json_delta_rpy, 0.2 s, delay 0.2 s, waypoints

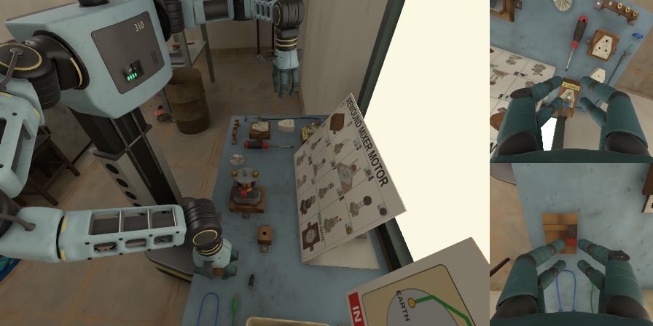R 430 -307 29, 0 -1 -100, 96 26 -1, 17, tips 18 -16 130, 19 17 131, -19 17 131, -19 -16 131. L 463 228 251, 0 0 -100, -55 84 0, 24, tips 19 20 131, 19 -20 131, -19 -20 131, -19 21 131. Base. Camera 611 -478 619, -29 65 -70, 94 34 -7

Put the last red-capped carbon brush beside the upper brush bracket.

{"right": {"position": {"x": 0.0, "y": 0.6, "z": -9.1}, "rotation": {"roll": 0.5, "pitch": -0.2, "yaw": 0.0}, "grip": 0.16, "thumb": {"thumb_x": 0.0, "thumb_y": -0.1, "thumb_z": 0.0}, "index": {"index_x": 0.0, "index_y": -0.1, "index_z": 0.0}, "middle": {"middle_x": 0.0, "middle_y": -0.5, "middle_z": -0.1}, "ring": {"ring_x": 0.0, "ring_y": -0.5, "ring_z": 0.0}}, "left": {"position": {"x": 0.8, "y": 0.2, "z": 0.4}, "rotation": {"roll": 0.4, "pitch": 0.1, "yaw": 0.3}, "thumb": {"thumb_x": 0.0, "thumb_y": -0.2, "thumb_z": 0.0}, "index": {"index_x": 0.0, "index_y": -0.1, "index_z": 0.4}, "middle": {"middle_x": 0.0, "middle_y": 0.1, "middle_z": 0.1}, "ring": {"ring_x": 0.0, "ring_y": 1.2, "ring_z": -0.1}}, "base": {"forward": -0.4, "left": -0.3, "turn_left": 0.0}}
